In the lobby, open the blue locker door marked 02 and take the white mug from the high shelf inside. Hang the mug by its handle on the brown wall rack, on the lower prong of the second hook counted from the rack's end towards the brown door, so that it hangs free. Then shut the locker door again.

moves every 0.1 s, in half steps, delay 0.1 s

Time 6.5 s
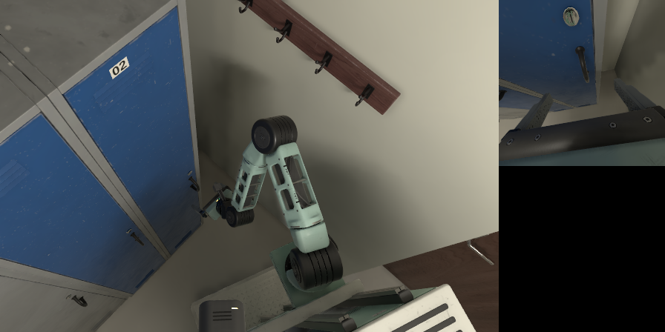C570 R488882356447571547567500574110e539770370

R486526522502500499460
R480542533502500499460
R475548538500498500460
R475548536
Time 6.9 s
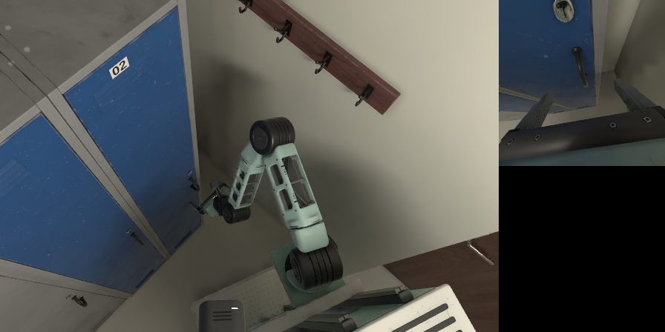C570 R485890362447571547567500574093e538775371

R474540530500500500460
R479532521500500500463
R481524517
R489514509
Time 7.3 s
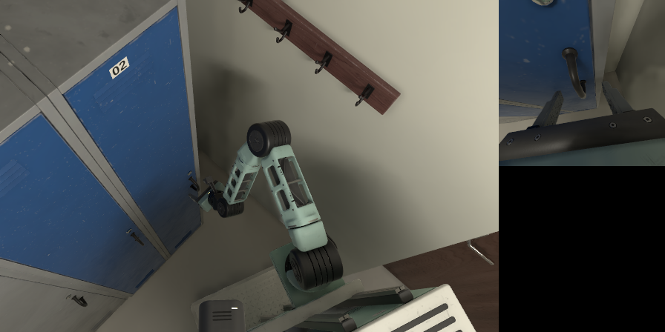C570 R480897367447571547566500575070e536781372

hold
hold
R501498497500500500467
R501498497
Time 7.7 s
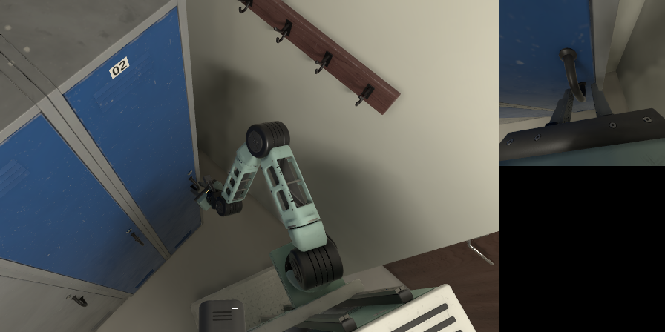C570 R479898368447571547566500575011e536782371

R502498499502502499500
hold
hold
hold
R508498490500500500500
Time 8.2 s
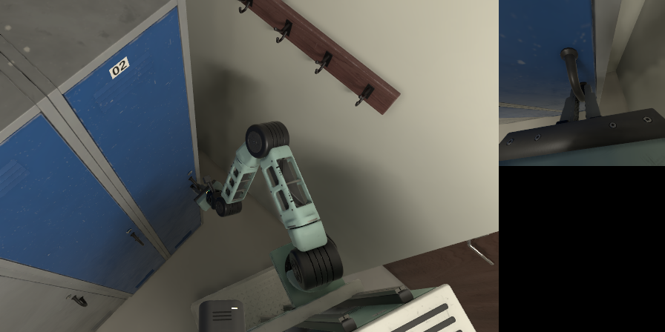C570 R479898368447571547567500575011e535782371

R517498479
R526498462500496500500e509510505
R534498445500492500500e509516505
R537498432e502516504
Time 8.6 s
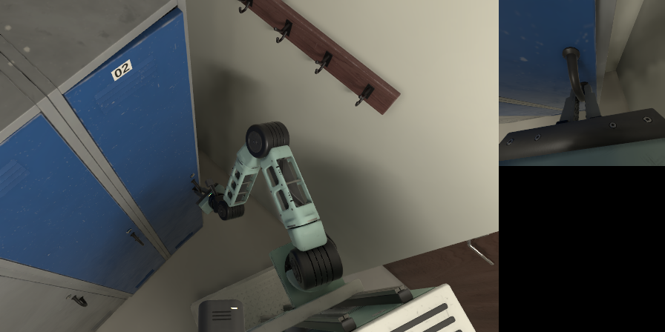C570 R484898360446570547566500576012e536784372

R535498427499492498500e496520500
R528498428500492500500e491524500
R524498423500490500500e488530499
R519498421500490500500
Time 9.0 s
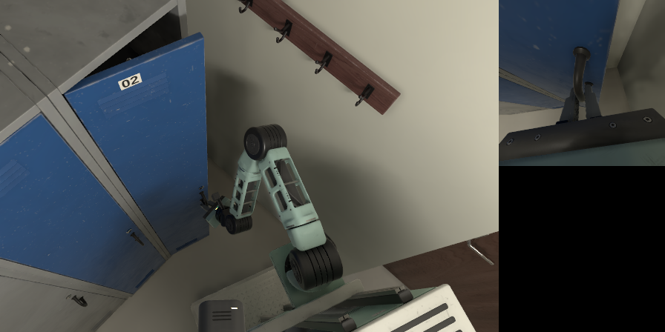C570 R489898348445571545563499578012e534789371

R514498421498492501500
R509498419498492501500
R505498421499492503500
R502498431499492503500
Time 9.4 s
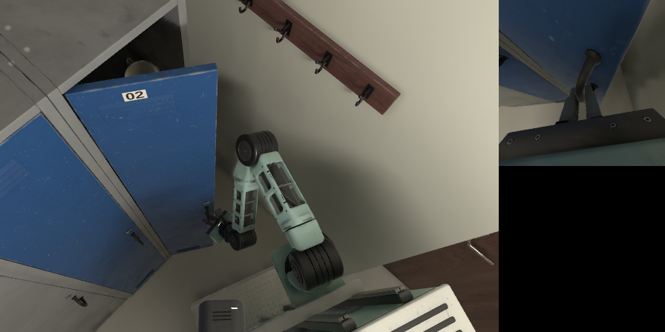C570 R490898332444571543560499580013e527797368

R499500445498492501500
R502500466498494501500
R502500481
hold
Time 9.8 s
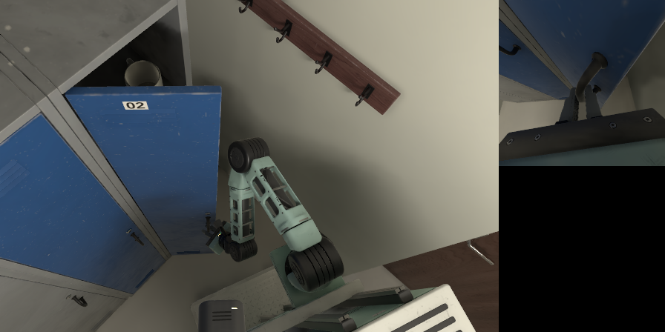C570 R490898327443571542558499581013e523801366

hold
R501498497500500500500
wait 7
R501498497500500500511
hold
hold
hold
hold
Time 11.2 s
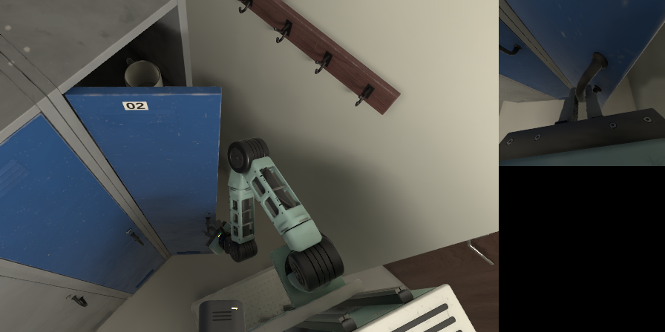C570 R490898326443571542558499581024e523801366

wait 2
R516500497498494501500
R541500494498486501500
R565498499500478500500
R583496504500472500500
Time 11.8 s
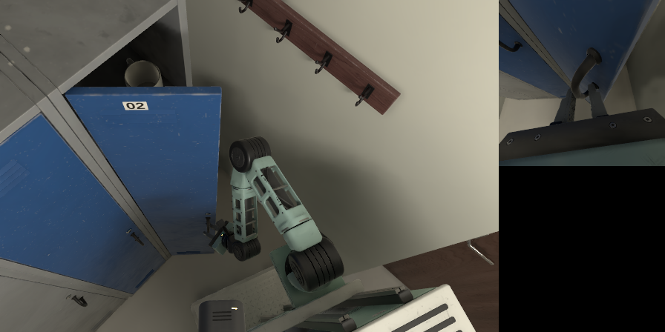C570 R495898326440571537553500585024e526800368

R569490530500468500500
R536484565500468500500
R508476589500468500500
R498474597500470500500
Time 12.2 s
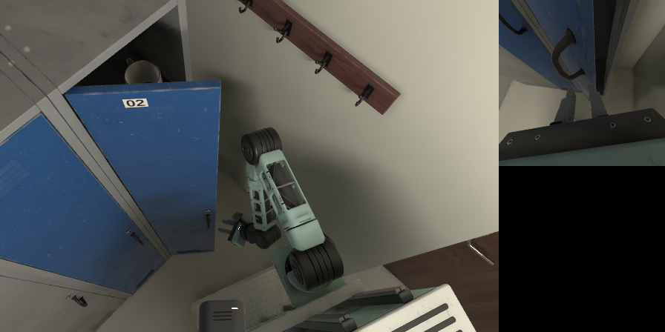C570 R506896335433570524534500594024e536784372

R490478593500468500500
R477488585500468500500
R458506561502468499500
R435528525502470499500
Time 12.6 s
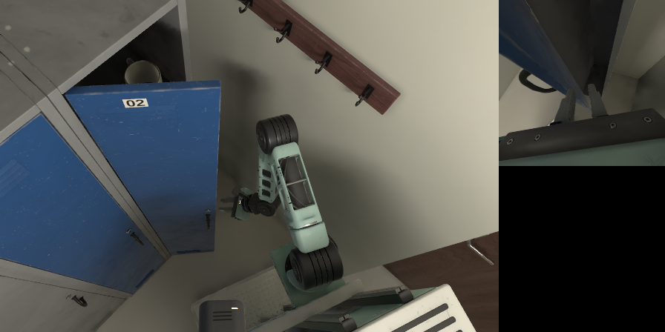C570 R503893353429570508512500599024e542769371

R419542500500474500500
R414548491500476500500
R433540478500484500500
R453528460500496500500
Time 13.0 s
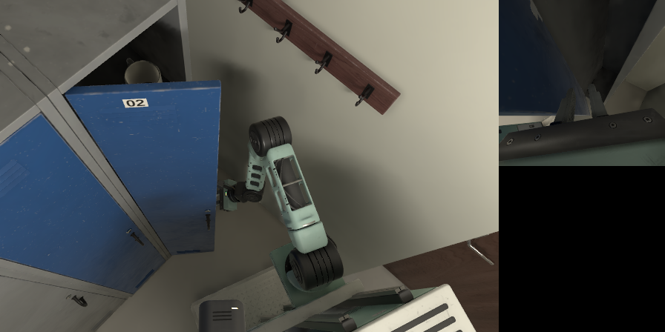C570 R487901354429570495493500600024e535776370

R497502503
hold
hold
hold
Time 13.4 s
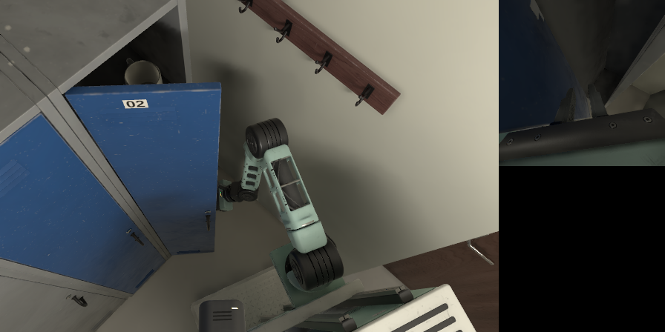C570 R487902354429570495493500600024e534776370

R501498497
R502498499
R502498508500498500500
R499498518500496500500
R483500516502492499500
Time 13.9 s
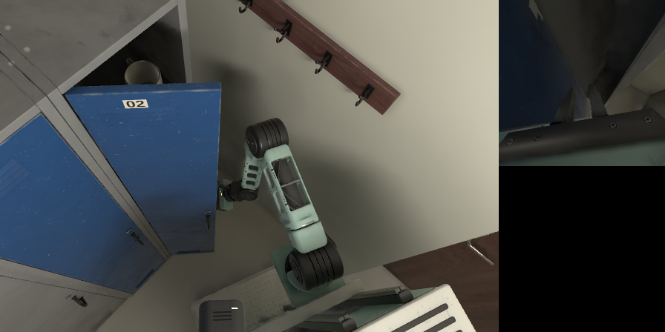C570 R487902356429570494492500600024e535776370

R468502506502488499500
R456504491500484500500
R461504483500486500500
R473500475500488500500
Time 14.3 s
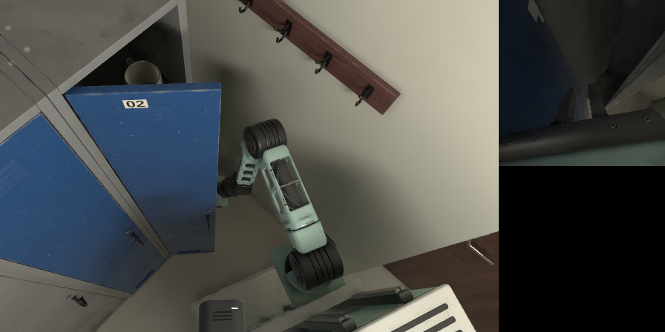C570 R480903356430571488483500599024e532777369

R486500474500492500500
R497498484500496500500
hold
hold
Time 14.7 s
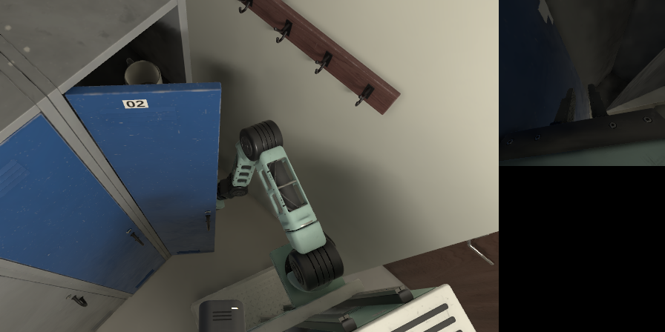C570 R478903353431571485479500598024e530777368

hold
R502498486500504500500
R506498471500508500500
R511498451500518500500
R514498439500526500500
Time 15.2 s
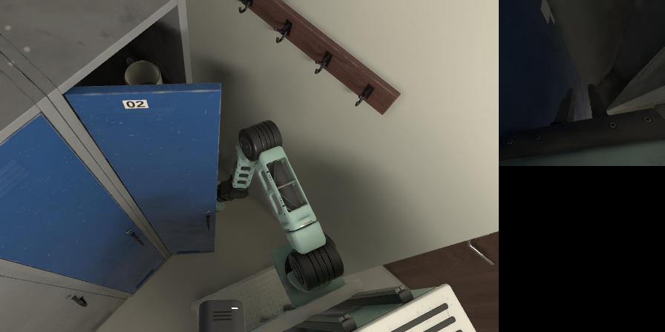C570 R479903350430571488483500599024e528777367

R512500431500534500500
R510500431502536499500
R505500429502534499500
R501498429502528499500
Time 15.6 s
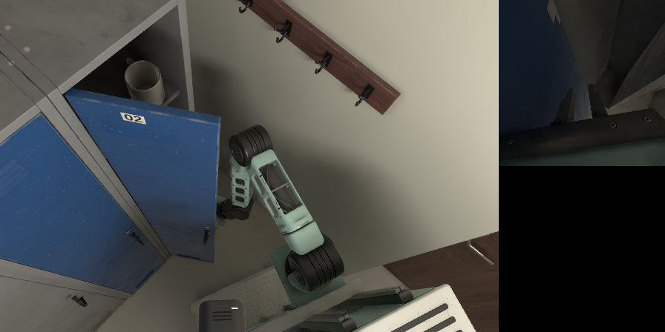C570 R481903337429571504506500600024e519782363

R495498432500520500500
R490498434500514500500
R485500439500508500500
R483500444500506500500
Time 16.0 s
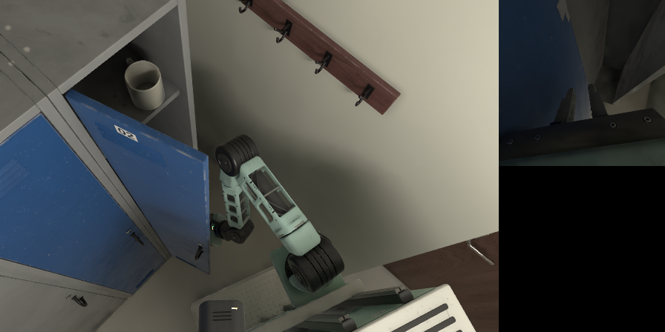C570 R480903323431571513519500598024e510789358

R485498456
R487498471
R493498485
hold
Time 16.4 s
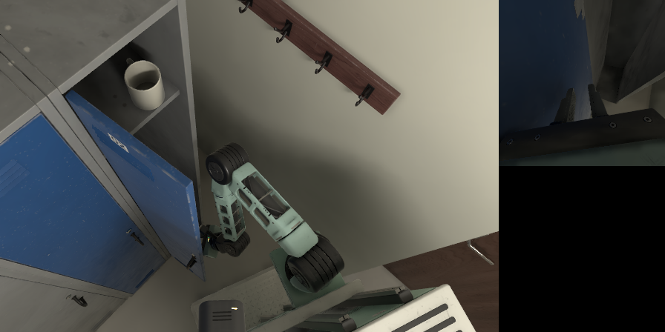C570 R477903316431571515521500598024e506791354

hold
hold
R507480506
R516460515500502500500
R523444522
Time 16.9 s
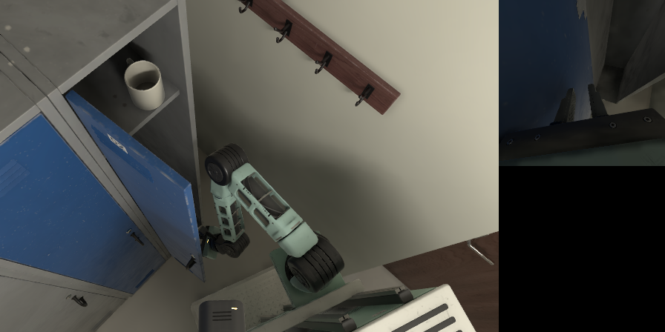C570 R478900317431571515521500598024e508787355

R527436525500504500500
R525428530500504500500
R517422536499504498500
R501418541496504495500
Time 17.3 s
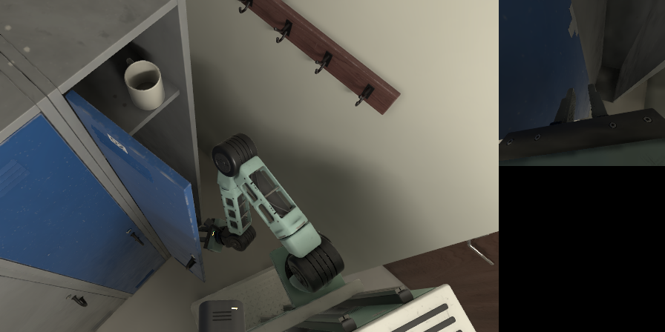C570 R483885324432571516524500597024e514771358

R488412545492506493500
R477410550489506490500
R469408554488504488500
R468408554488504488500
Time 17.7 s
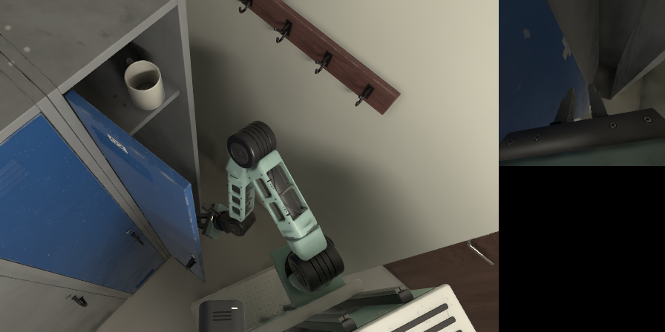C570 R480870332436576514527505596024e527742351

R468408554490506487500
R469404552491506489500
R471404546491506491500
R476400544492508493500
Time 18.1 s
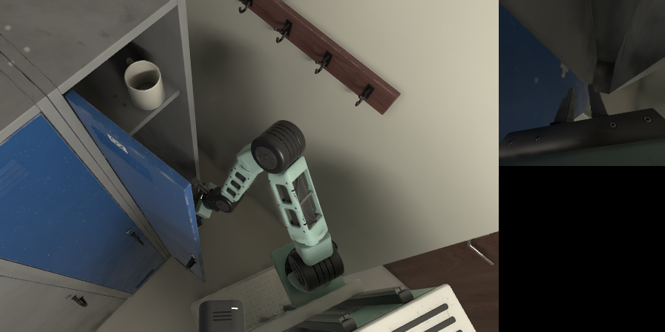C570 R473851343443582511531509594024e540722340

R478396539494510492500
R482392532497512493500
R486390526500514496500
R490386522504516498500
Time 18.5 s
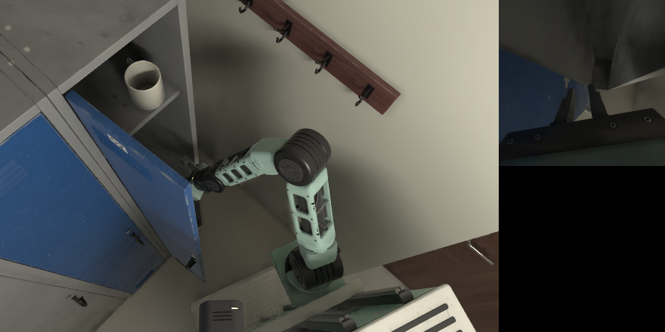C570 R469827352449585513540510591024e549711327

R494386516506516499500
R498386510509518500500
R500384504512520501500
R504384498512520503500
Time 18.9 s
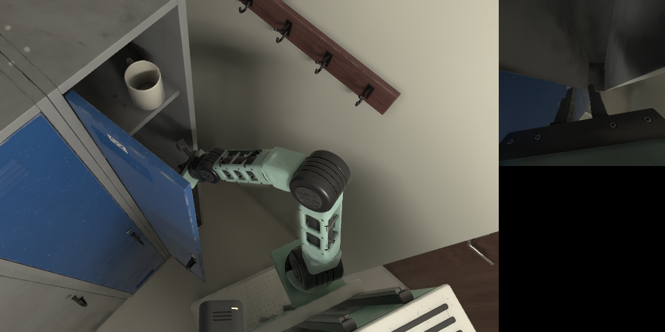C570 R468807355451584522550506586024e555702307

R505384498515520504503
R507384497515520504500
R507384497513518505507
R508382498513514505500
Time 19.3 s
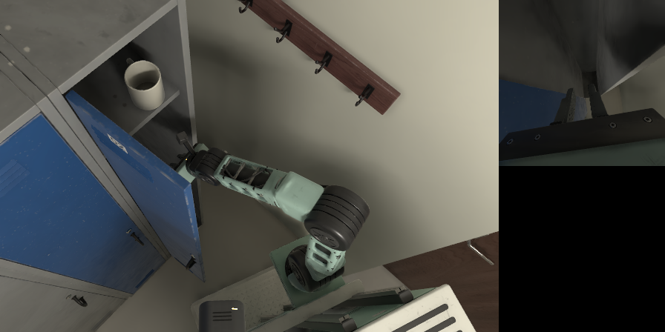C570 R469784355453580537561500579027e562698289

R505384498511512506508
R505384496510508507500
R503382497510506507511
R504384498508502507500
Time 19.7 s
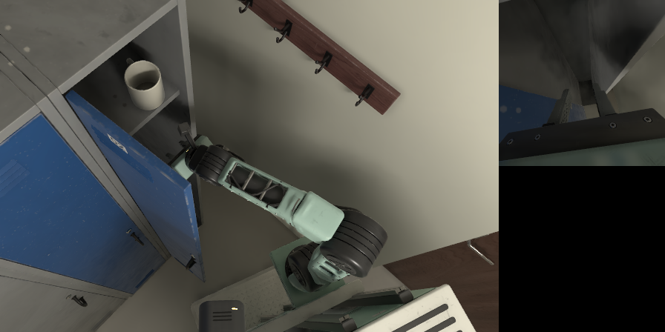C570 R471757354452574547567497574050e568697279

R502382499508500507513
R501384497506496508500
R498384496506494508514
R497382499504492509500
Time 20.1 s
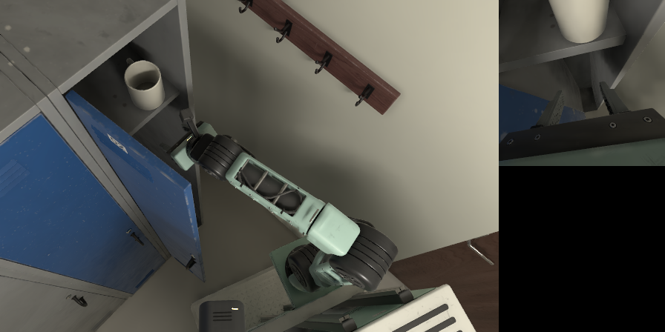C570 R471737354448570549567497574075e571698275

R497382499504490509515
R500384500504490509500
R499388498504490509507
R498406496504492509500
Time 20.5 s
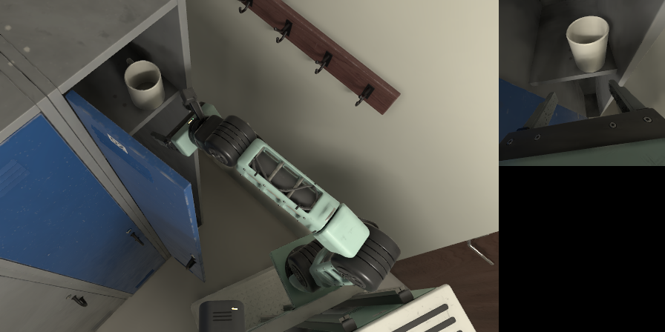C570 R471710354440564547561499579098e570698277

R497430497503494507500
R499462498
R500484500
hold
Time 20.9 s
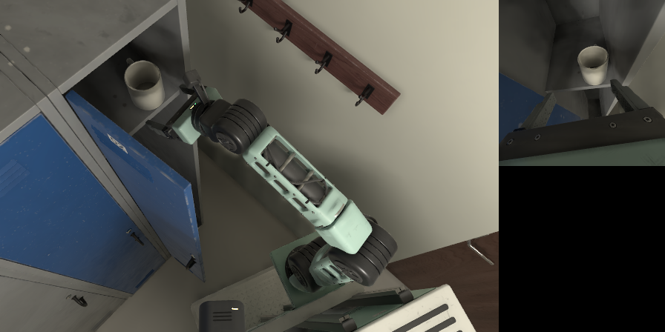C570 R471701354437562546559500581098e570697278

hold
hold
R486494508495506502500
R474488521487514506500
R462484533480522509500
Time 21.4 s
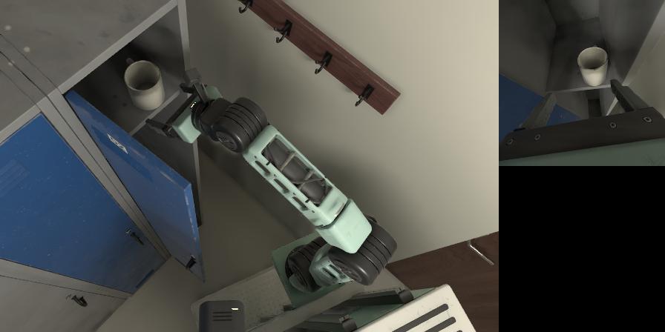C570 R469700356437562547561502579098e567697282

R458480537476526511500
R454480539476526511500
R454480539476526511500
R454478539476526511500
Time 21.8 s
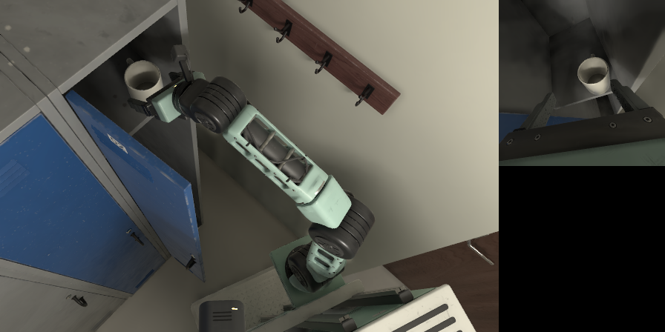C570 R461696364441565547573519566098e556699296

R456478538476526511500
R460482534480524509500
R467484528484520507500
R482490515491512504500
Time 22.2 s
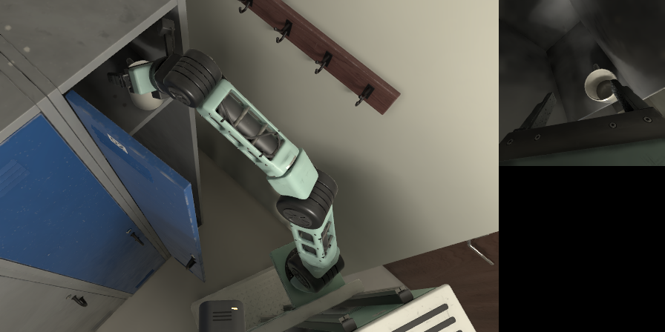C570 R452693371445569546581533548098e539707310

hold
hold
R500496496
hold
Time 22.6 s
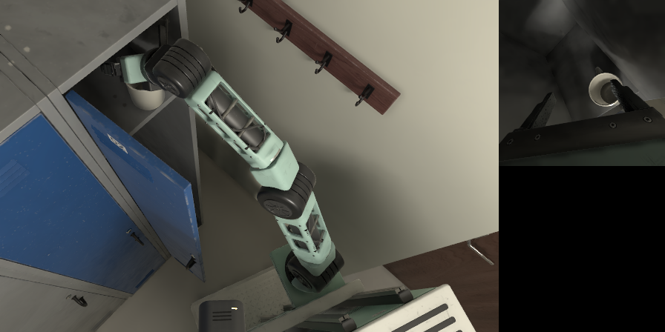C570 R451692373446570546583535544098e536708312

hold
R509510496504494494500
R517524494509488485497
R523534494512486479500
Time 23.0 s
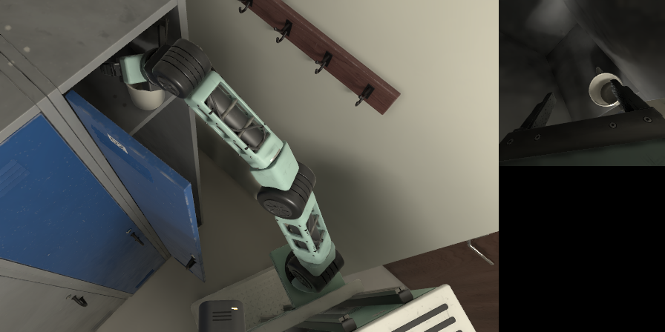C570 R452693373446571546582532546098e539707310

R525538493514484474500
R528538494514484474500
R528538494514484474500
R523536494513484476500
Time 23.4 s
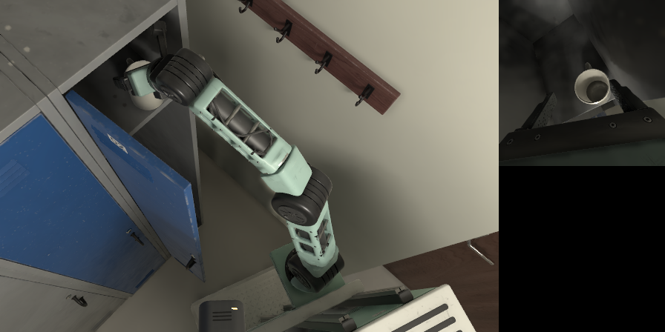C570 R457701372454575548581513558095e545703306

R520530495511486480500
R514518496508492488500
R505504498502498495497
R501498497500500500497
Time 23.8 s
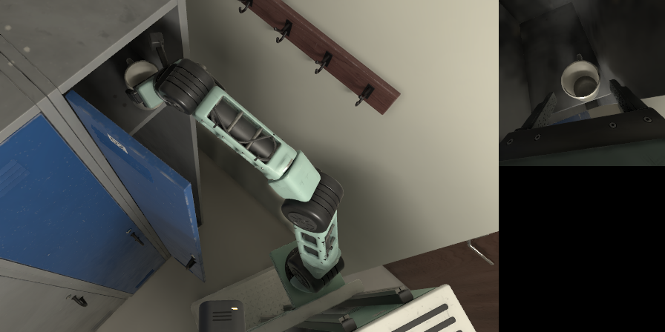C570 R460707372459577549576500564095e548702303

R499498498500500500497
R500498496
hold
hold
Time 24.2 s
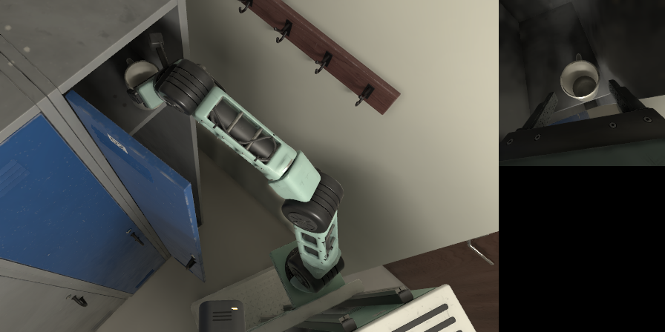C570 R460706372459577549577500564092e548702304

hold
R495514504
R488528512500498500500
R482542519
R480546523500498500500
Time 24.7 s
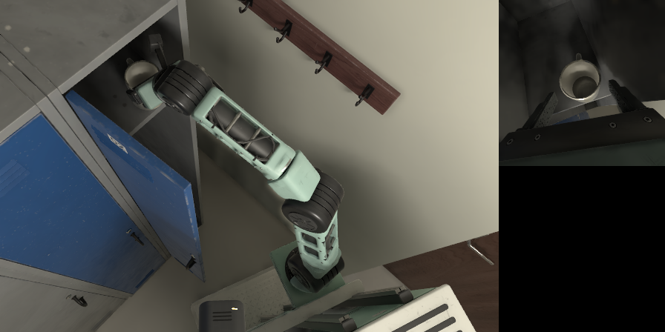C570 R458710374458577549576500565092e547703304

R481546522
R483538521
R485528516
R486522513
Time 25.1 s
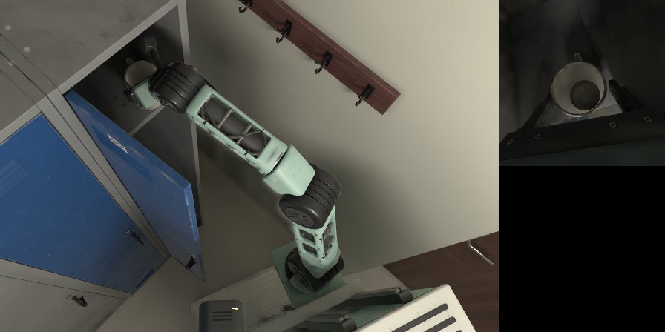C570 R454720379458577549576500565092e546704307

R492514506
hold
hold
R500496496500500500460
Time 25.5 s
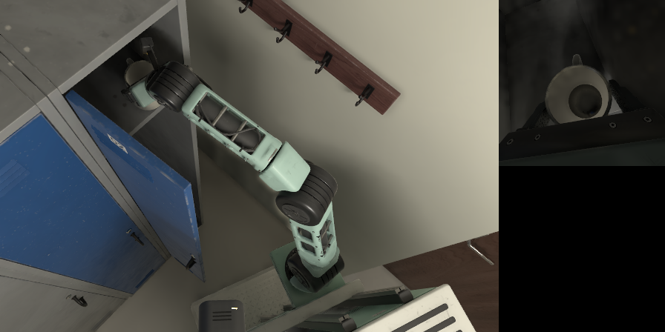C570 R453722380458577549576500565092e545704308

R500498496500500500460
R500498496500500500460
R501498497
R501498497500500500460
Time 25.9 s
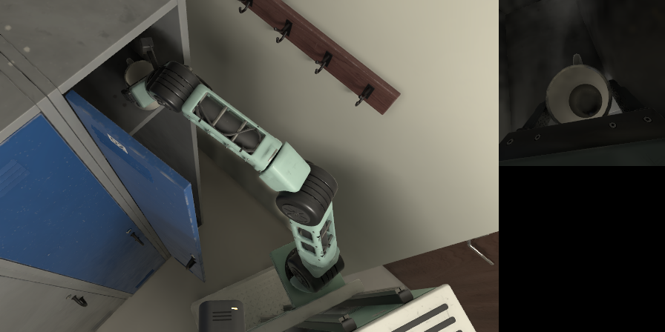C570 R453722380458577548576500565079e545704308

R501498497500500500490
R501498497500500500490
R501498497500500500490
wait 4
R507484486
R518474472
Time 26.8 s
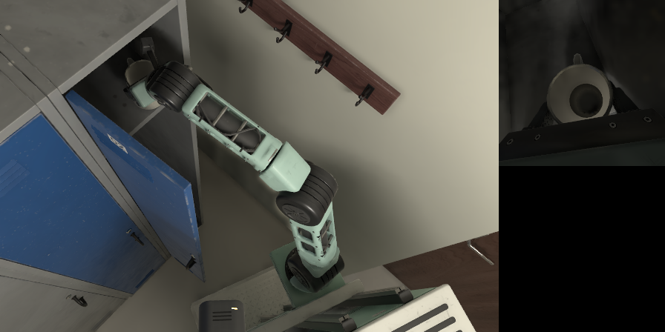C570 R454721380459577548576500565079e545704307

R537470450
R554478436
R568484427501498502500
R573486429497498503500
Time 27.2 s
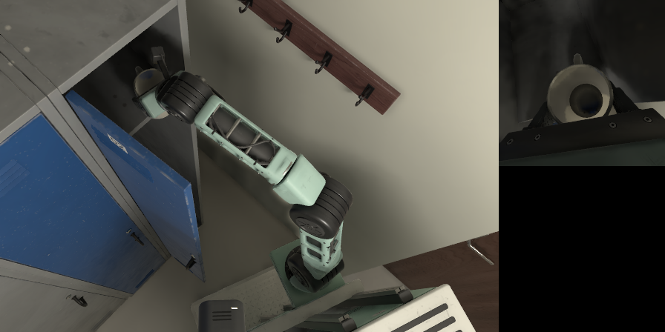C570 R463718369458577548575500566079e555699296

R583488442490498507500
R593488453484496509500
R603488471479492512500
R606486482476492515500
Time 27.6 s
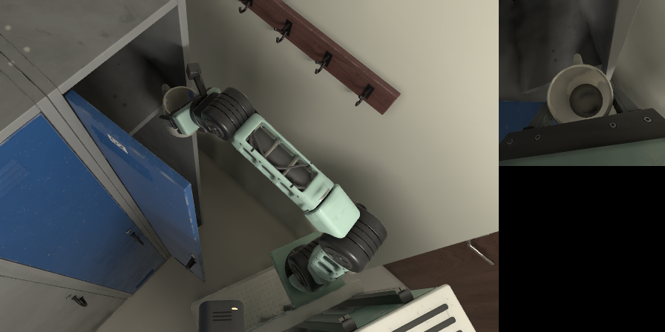C570 R481716359452578539573511568079e568697281

R609486498476492520500
R605488509478496523500
R590494529485500531500
R569500550493506534500
